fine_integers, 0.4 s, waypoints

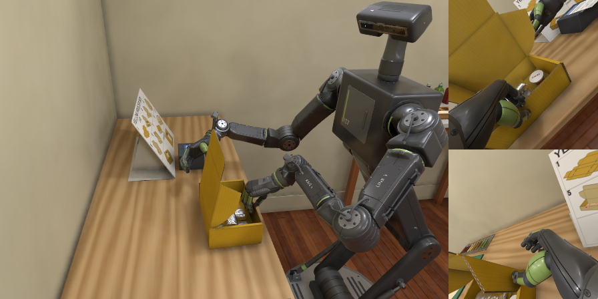R 602 -146 936, 3 94 -34, 99 -7 -10, 57, tips 15 13 124, 21 85 126, 4 85 125, -12 86 121, -27 88 109. L 430 19 858, 17 -5 -98, -96 22 -18, 0, tips 18 -38 124, 26 -52 126, 4 -49 123, -12 -47 121, -28 -49 109. Base. Camera 686 914 1565, -15 -87 -47, -99 16 2
60203,-14621,93647,-15509,-13514,-9816,5748,1536,1273,12425,2088,8504,12556,404,8538,12523,-1237,8579,12136,-2724,8784,10918,43022,1900,85821,-18830,23733,-2231,0,1766,-3797,12378,2611,-5201,12613,401,-4948,12291,-1231,-4680,12144,-2774,-4923,10872,0,0,0

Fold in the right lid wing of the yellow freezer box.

59041,-10755,94028,-13032,-15052,-8960,6617,1496,367,12418,2085,8520,12556,407,8545,12521,-1277,8544,12194,-2728,8771,10909,42923,1765,85108,-18725,23886,-2131,0,1718,-5818,11571,1911,-3501,11913,415,-4894,12216,-1228,-4741,12139,-2779,-4916,10872,65,-78,-6
